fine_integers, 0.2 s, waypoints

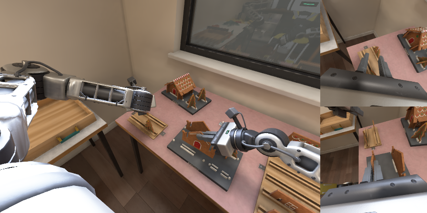R 444 60 145, 13 79 -60, 99 -16 0, 5. L 456 353 161, 52 51 -68, 70 -72 0, 28. Base. Camera 112 43 564, 63 38 -68, 51 -86 0
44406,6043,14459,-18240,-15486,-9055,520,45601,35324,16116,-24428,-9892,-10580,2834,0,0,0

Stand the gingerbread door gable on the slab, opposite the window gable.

44139,8910,12469,-17972,-15283,-9370,20,45596,35326,16114,-24431,-9891,-10584,2834,0,1,-2
